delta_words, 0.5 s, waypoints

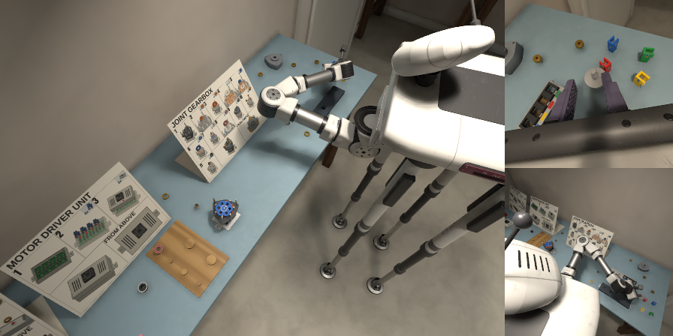R 355 1009 1178, -4 62 78, 100 0 5, 36. Base. Camera 1968, -1 85 53, 100 1 0

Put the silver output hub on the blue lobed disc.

R right 4 down 12 away 2
